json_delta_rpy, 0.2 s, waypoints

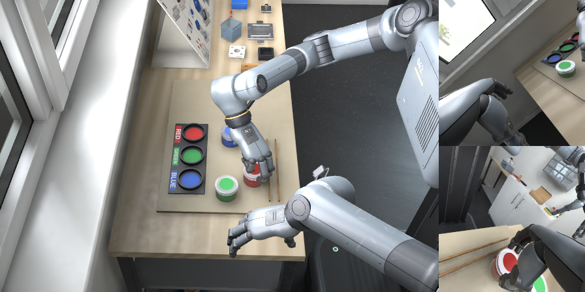R 464 -43 823, -1 2 -100, -52 85 2, 52, tips 16 9 123, 26 77 124, 6 78 124, -13 42 57. L 471 219 911, 1 0 -100, -100 9 -1, 96, tips 17 13 122, 29 -106 123, 6 -107 125, -18 -107 121. Camera 565 736 1818, -1 -65 -76, -100 1 0

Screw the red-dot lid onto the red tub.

{"right": {"position": {"x": -1.3, "y": 0.4, "z": -5.1}, "rotation": {"roll": -0.3, "pitch": 0.4, "yaw": -21.5}, "grip": 0.39, "thumb": {"thumb_x": 2.8, "thumb_y": 26.8, "thumb_z": -4.0}, "index": {"index_x": -1.1, "index_y": -11.9, "index_z": -2.2}, "middle": {"middle_x": 0.0, "middle_y": -11.0, "middle_z": -2.9}, "ring": {"ring_x": 0.2, "ring_y": -0.8, "ring_z": 0.7}}, "left": {"position": {"x": -0.3, "y": -0.6, "z": 0.2}}}
